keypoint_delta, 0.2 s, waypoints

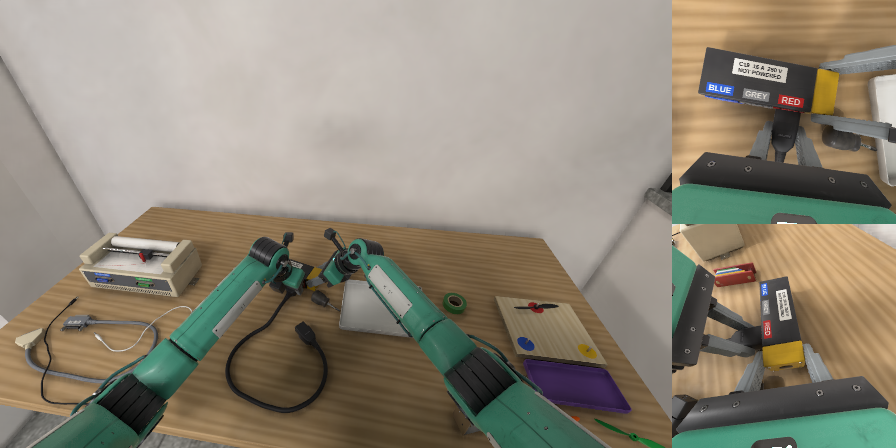R -60 638 624, -66 69 30, 41 0 91, 55. L -126 651 587, 15 93 34, 91 0 -41, 33. Camera 1476, 0 58 81, 100 0 0

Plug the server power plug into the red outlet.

R497513497507503503496503486 L506501516492499504510499496
